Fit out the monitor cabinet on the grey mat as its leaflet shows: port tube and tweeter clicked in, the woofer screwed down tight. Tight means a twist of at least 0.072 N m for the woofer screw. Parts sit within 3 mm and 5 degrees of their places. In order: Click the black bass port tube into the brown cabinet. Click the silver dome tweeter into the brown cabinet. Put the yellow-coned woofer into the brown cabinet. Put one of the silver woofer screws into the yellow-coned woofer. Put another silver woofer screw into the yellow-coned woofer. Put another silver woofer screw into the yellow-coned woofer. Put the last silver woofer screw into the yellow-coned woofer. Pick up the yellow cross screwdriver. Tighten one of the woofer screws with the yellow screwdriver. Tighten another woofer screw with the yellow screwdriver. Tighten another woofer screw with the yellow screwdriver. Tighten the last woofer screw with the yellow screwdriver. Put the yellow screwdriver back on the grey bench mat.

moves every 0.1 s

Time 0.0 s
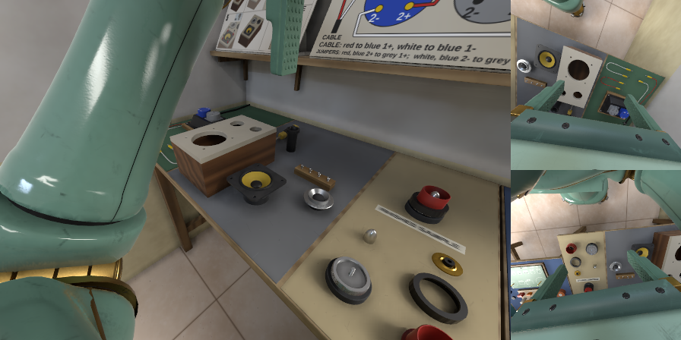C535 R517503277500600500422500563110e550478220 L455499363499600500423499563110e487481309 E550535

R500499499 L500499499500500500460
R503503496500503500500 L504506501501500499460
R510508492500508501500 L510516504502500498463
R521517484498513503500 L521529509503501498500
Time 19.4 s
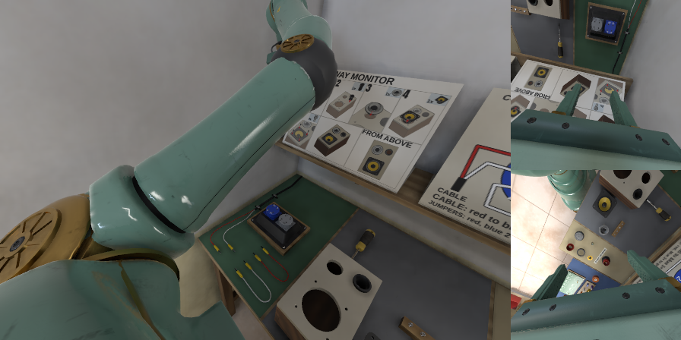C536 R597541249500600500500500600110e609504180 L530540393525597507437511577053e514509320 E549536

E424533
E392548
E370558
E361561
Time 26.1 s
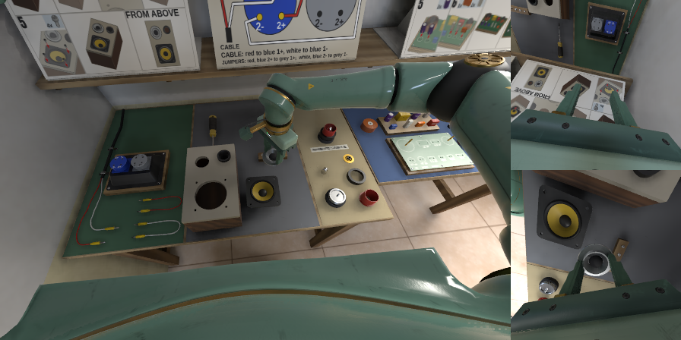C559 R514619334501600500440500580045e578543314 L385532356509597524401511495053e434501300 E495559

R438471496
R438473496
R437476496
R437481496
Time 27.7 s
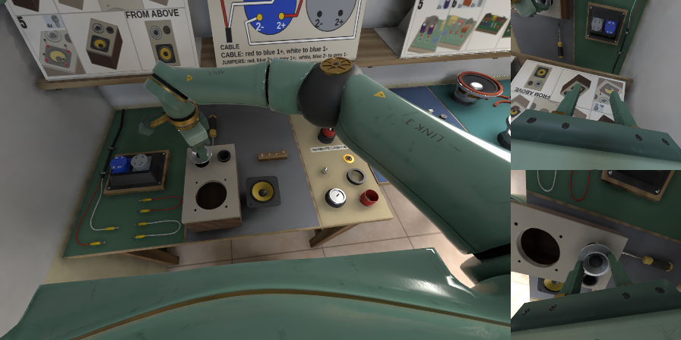C559 R460611331500600500440500580045e528543309 L385532356509597524401511495053e434501300 E495559

R500499499
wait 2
R499502498
R498504496
R499506495
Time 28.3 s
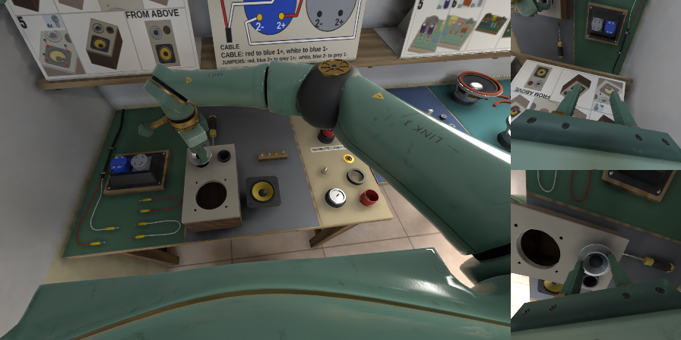C559 R459612330500600500440500580045e527543308 L385532356509597524401511495053e434501300 E495559

R500507496
R500509498
R500509499
R500508500
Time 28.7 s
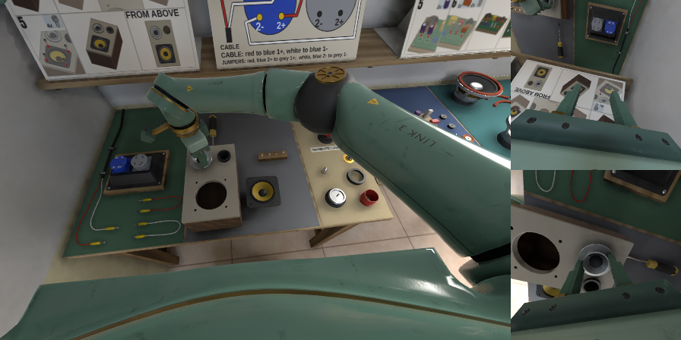C559 R459616329500600500440500580045e527546308 L385532356509597524401511495053e434501300 E495559

R500506500
R500505499
R500504499
R500503499
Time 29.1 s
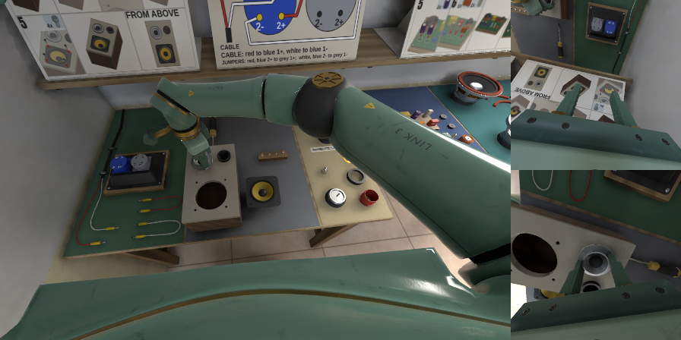C559 R459618329500600500440500580045e526547307 L385532356509597524401511495053e434501300 E495559

hold
hold
R500500500
R500498499
hold
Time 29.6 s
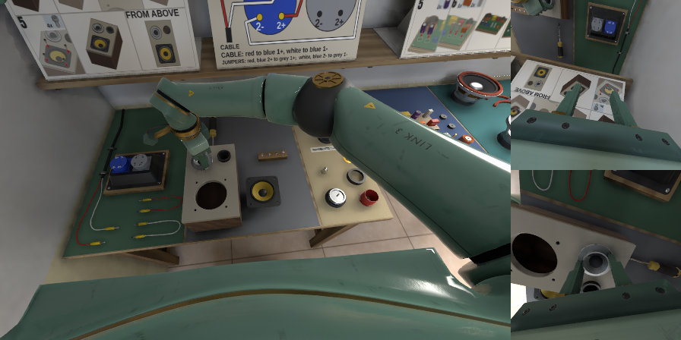C559 R459618329500600500440500580045e526547307 L385532356509597524401511495053e434501300 E495559

hold
hold
R500498499500500500514
R500498499500500500513
hold
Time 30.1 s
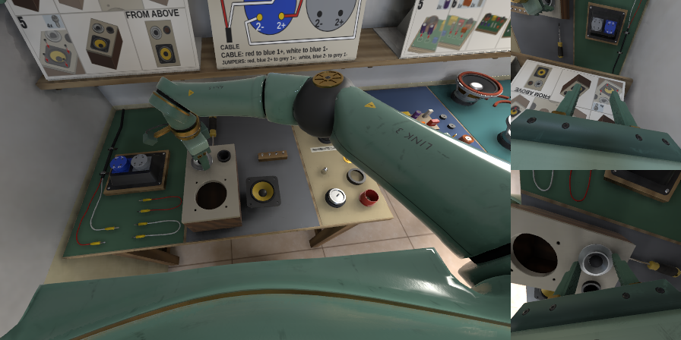C559 R459618329500600501440500580058e526547308 L385532356509597524401511495053e434501300 E495559

hold
R500498500
R500491500
R502482499500501500540e506493504
R510476496500506500540
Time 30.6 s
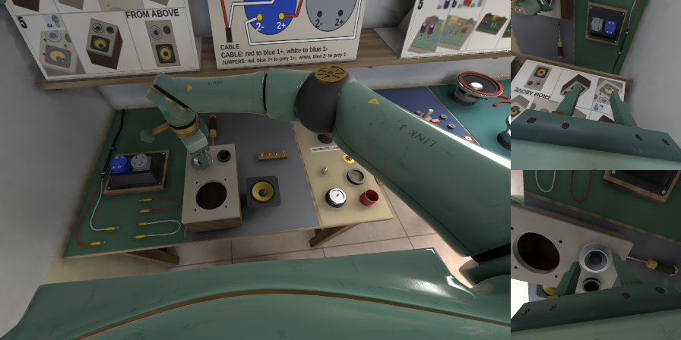C559 R459614329500600501440500580073e527545308 L385532356509597524401511495053e434501300 E495559

R521477493500511500537
R539486487500514500500
R554499481500516500500
R563510478500517500500
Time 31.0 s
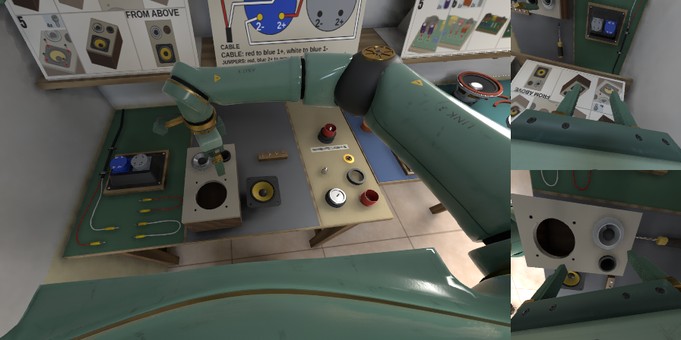C559 R471608325500600501454499589110e545542315 L385532356509597524401511495053e434501300 E495559

R564517476499517500500e564518503
R562524477499517499500
R558530479499518499500
R544535484499517499500
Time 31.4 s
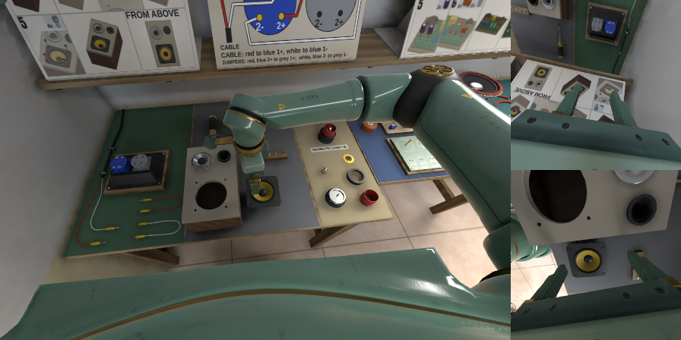C559 R496616316499600502477498597110e571550314 L385532356509597524401511495053e434501300 E495559

R529537489499514499500
R514530494499508500500
R505520497
R501509499
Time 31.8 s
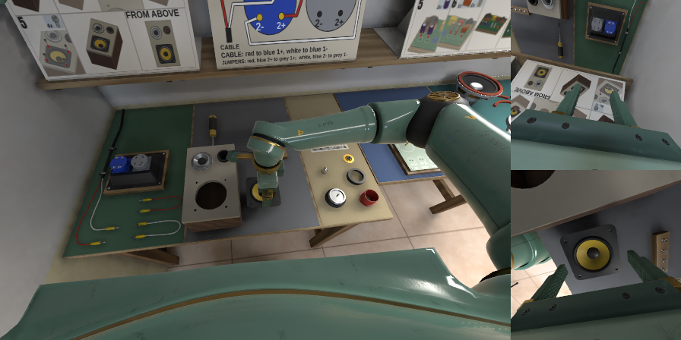C559 R507630312500600500494500600110e578558310 L385532356509597524401511495053e434501300 E495559

R500503500
hold
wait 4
R499499500
hold
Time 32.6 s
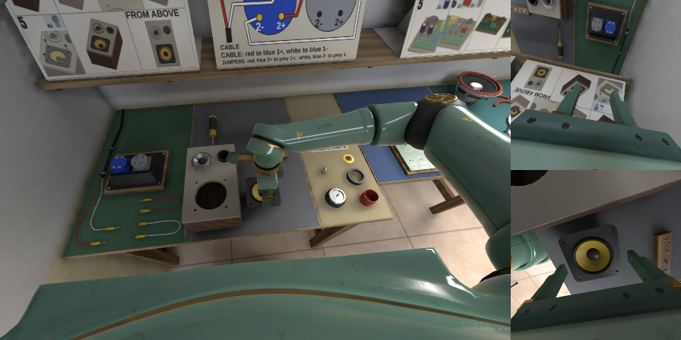C559 R507631312500600500494500600110e577558310 L385532356509597524401511495053e434501300 E495559

hold
hold
R498503497
R497506495500499499500
R497508496
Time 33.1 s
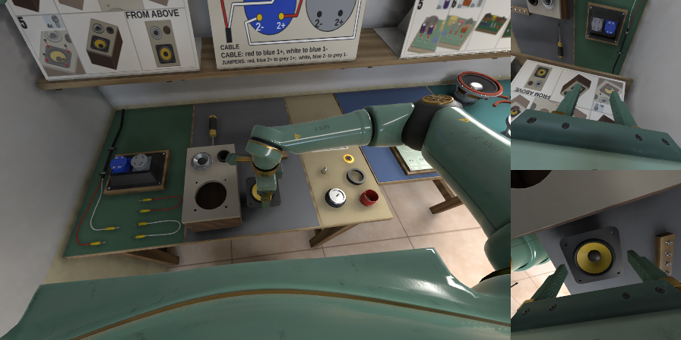C559 R506632312500600500493500600110e576559310 L385532356509597524401511495053e434501300 E495559

R499509498
R500508499
hold
R500501499
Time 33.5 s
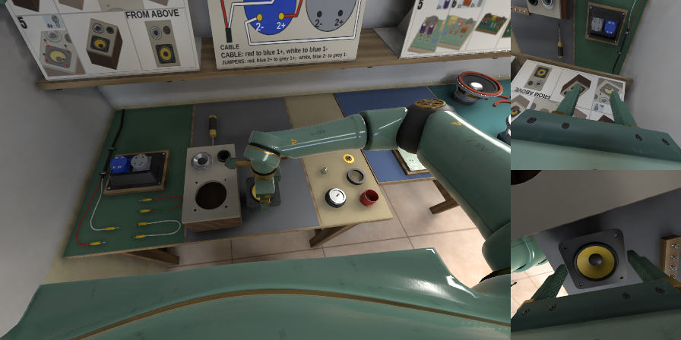C559 R505635311501600500493500600110e575561310 L385532356509597524401511495053e434501300 E495559

R500500499500500500460
R500500500500500500460
R500499500500500500490
R500499500500500500490
R500499500500500500490
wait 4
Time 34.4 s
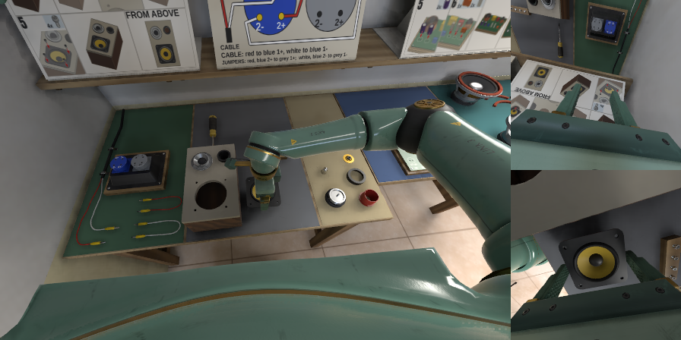C559 R505635311501600500493500600104e575561310 L385532356509597524401511495053e434501300 E495559

R500492500
R500483500
R499468499
R498455499500499500500
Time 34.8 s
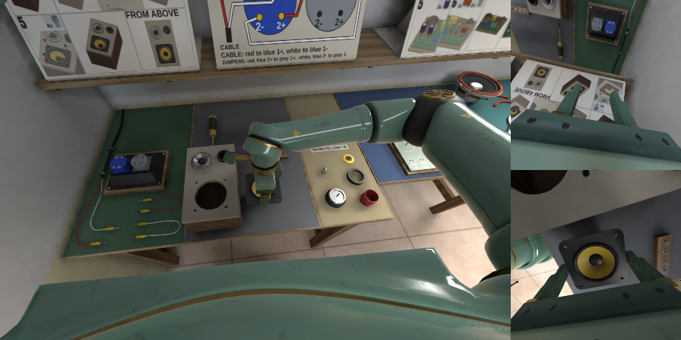C559 R505629311501600500493500600104e576557311 L385532356509597524401511495053e434501300 E495559

R493448498
R486449497500499499500
R475454495
R464461493500499499500e464483507
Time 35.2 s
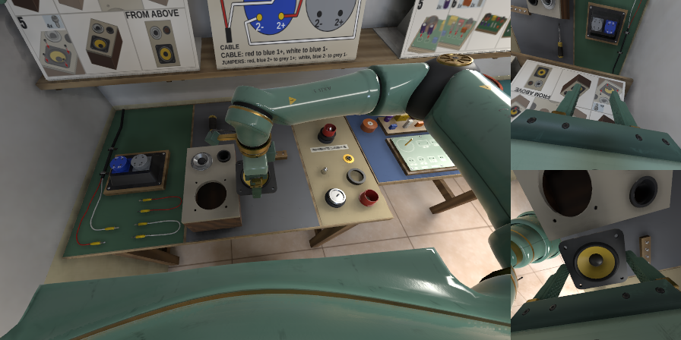C559 R498607310502600500491500600104e571545315 L385532356509597524401511495053e434501300 E495559

R455472490500498500500e455491504
R451482487e451494501
R451492486501499501500
R453498486501499501500
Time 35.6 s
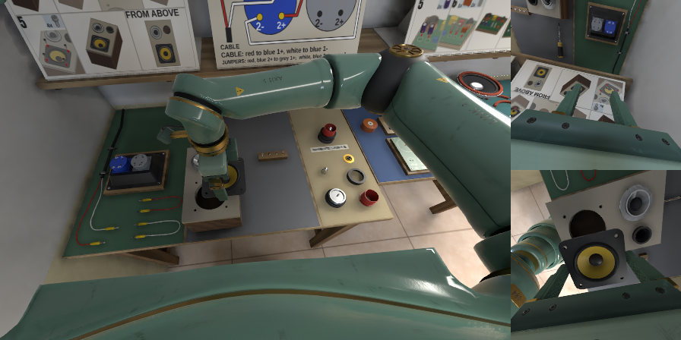C559 R478601305502600500489500599104e551542315 L385532356509597524401511495053e434501300 E495559

R464503489
R476506492500499502500
R489509496
R497509499
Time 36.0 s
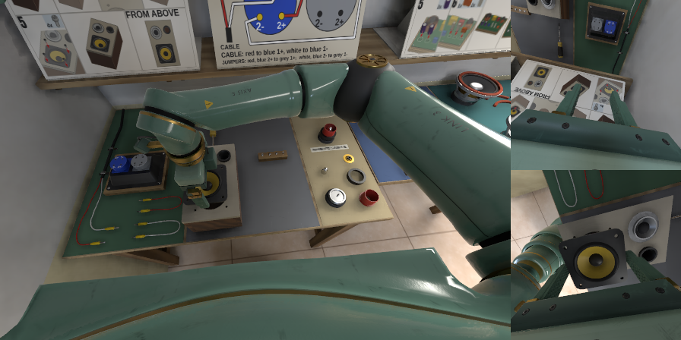C559 R469604302500600500488500599104e540544313 L385532356509597524401511495053e434501300 E495559

R500505500
hold
R501499499
hold
hold
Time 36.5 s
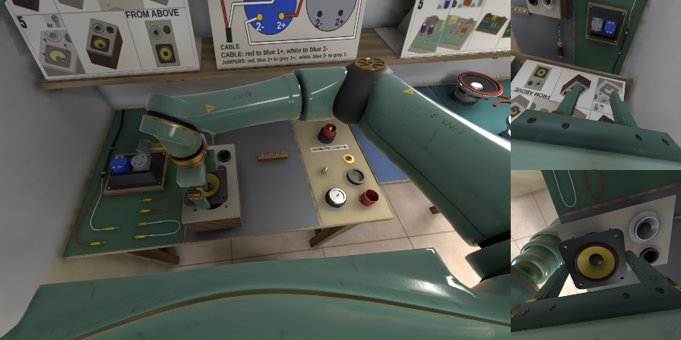C559 R469606302500600500488500599104e540545313 L385532356509597524401511495053e434501300 E495559

hold
R500501499
R500504499
R500506499
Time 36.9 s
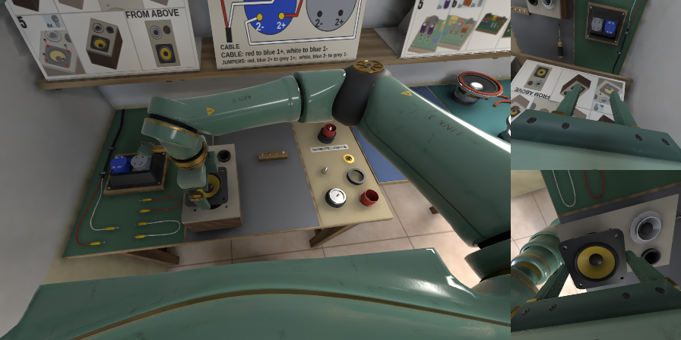C559 R469607302500600500488500599104e540546313 L385532356509597524401511495053e434501300 E495559

R500506499
R500508499
R500511499
R500512500
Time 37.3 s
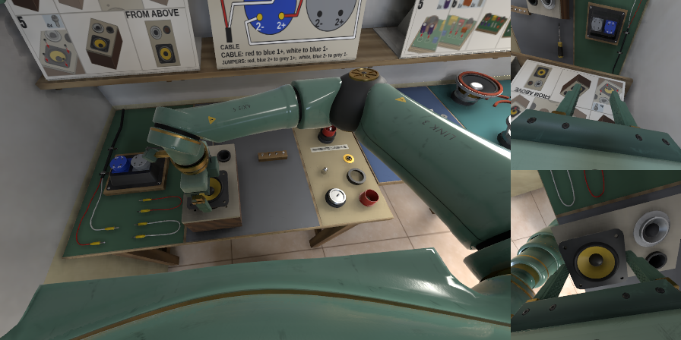C559 R469611302500600500488500599104e540549312 L385532356509597524401511495053e434501300 E495559

R500512500
R500512499
R501512499
R501509499
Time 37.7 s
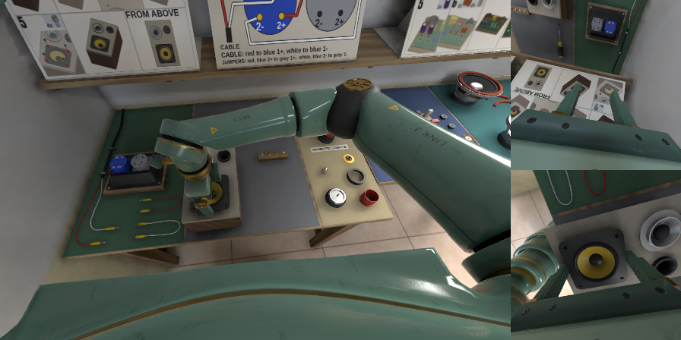C559 R469618302500600500488500599104e540552311 L385532356509597524401511495053e434501300 E495559

R500505500
R500503500
R500503499
hold
hold
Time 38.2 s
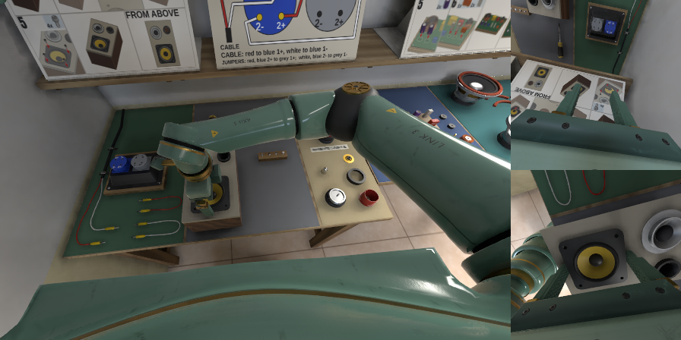C559 R469619302500600500488500599104e540554311 L385532356509597524401511495053e434501300 E495559

hold
R500498500500500500500
hold
hold
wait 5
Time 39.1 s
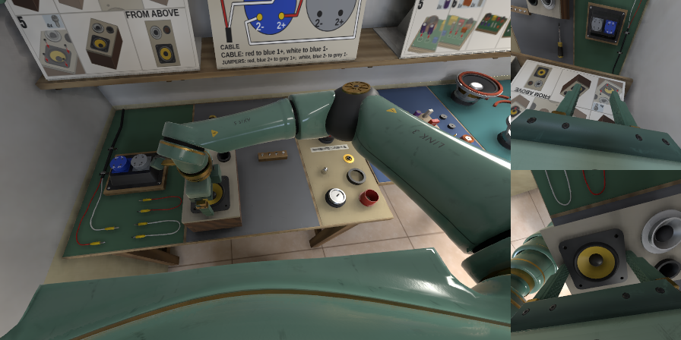C559 R469619302500600500488500599104e540553311 L385532356509597524401511495053e434501300 E495559

R500499499500500500514
hold
R501500500
hold
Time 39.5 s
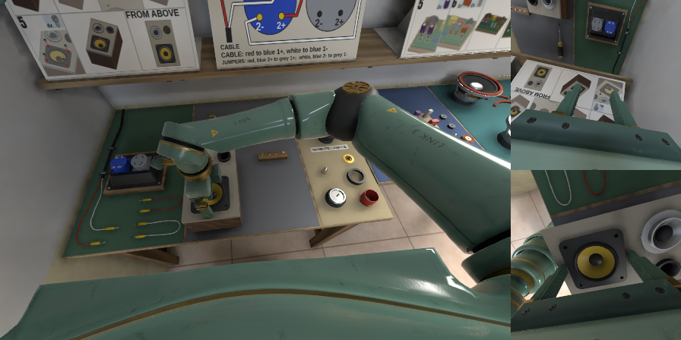C559 R469619302500600500488500599110e540553311 L385532356509597524401511495053e434501300 E495559

R501498499
R500492499501500499500
R502485502501499499460
R508480509500500500460
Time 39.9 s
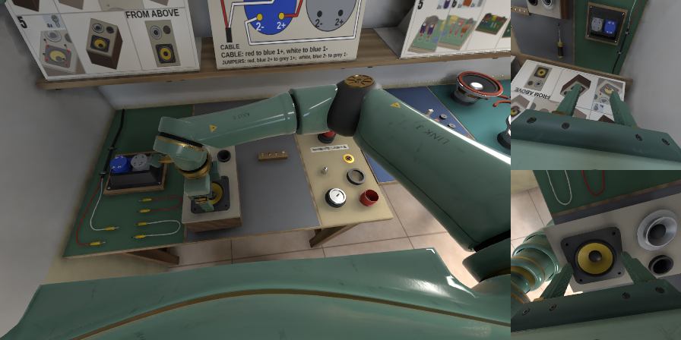C559 R469615303501600501488500599074e540551312 L385532356509597524401511495053e434501300 E495559

R517480520500500500460
R528489535500500500460
R537499545500500500460
R540506550500501500482
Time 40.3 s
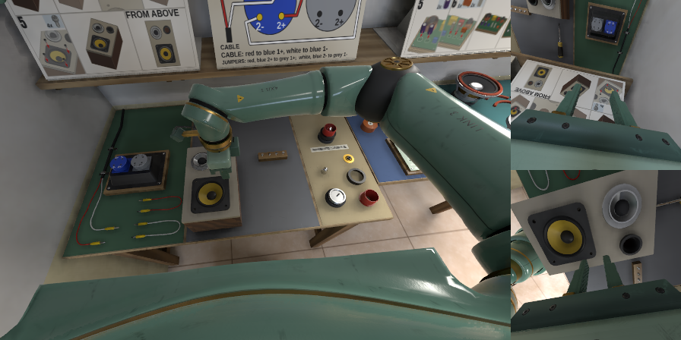C559 R482612319500600500488500599019e551546315 L385532356509597524401511495053e434501300 E495559

R540511550
R539516550
R539520549
R537525548e516514497
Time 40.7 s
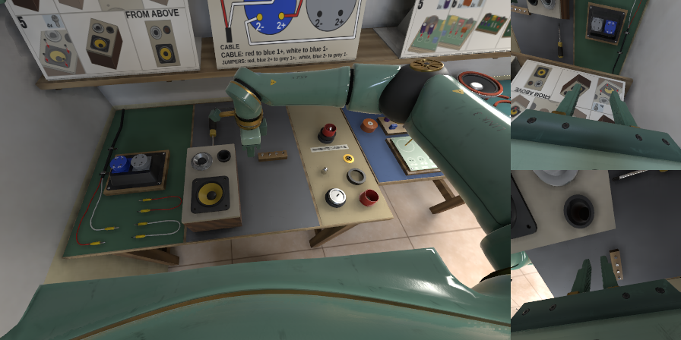C559 R498619340501600500489500599019e563547315 L385532356509597524401511495053e434501300 E495559

R534530544500501500500
R525535532
R515534519
R506527508
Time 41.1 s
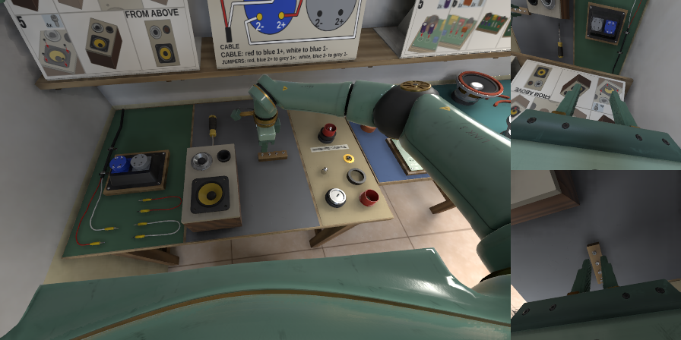C559 R508633352501600499489501599019e564555313 L385531356509597524401511495053e434501300 E495559

R501517502
R499508499
hold
hold
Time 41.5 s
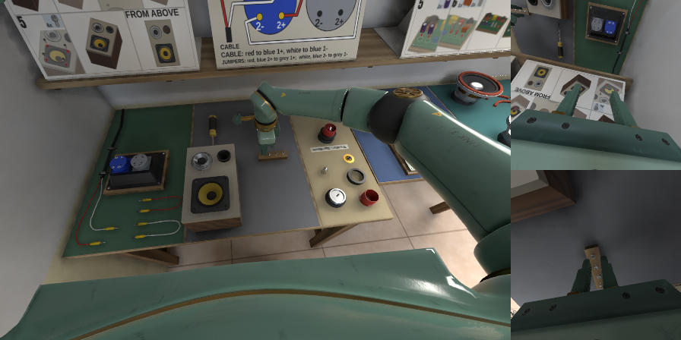C559 R507637352501600500489500599019e563557313 L385531356509597524401511495053e434501300 E495559

hold
hold
R498502497500499500500
R496506496
R497509496
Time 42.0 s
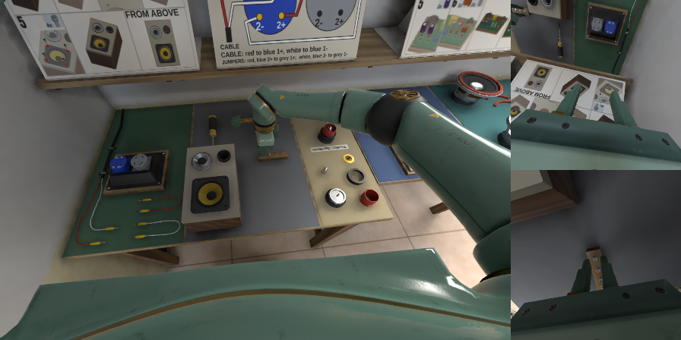C559 R506638351501600500488500599019e563558312 L385531356509597524401511495053e434501300 E495559

R499509498
R499507499
R499504500
hold
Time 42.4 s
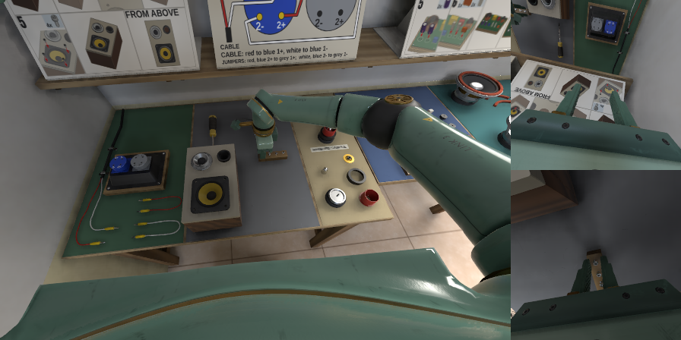C559 R506641351501600500488500599019e561560312 L385531356509597524401511495053e434501300 E495559

hold
R500500499501500501482
hold
R501499499500500500500
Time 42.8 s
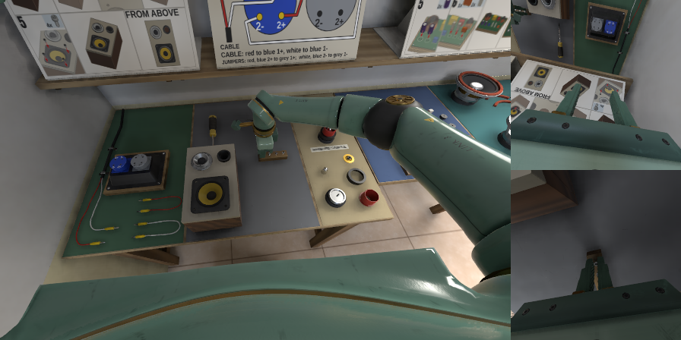C559 R506641351500600501488499599008e562560312 L385531356509597524401511495053e434501300 E495559

hold
hold
hold
R500493500
R499485499
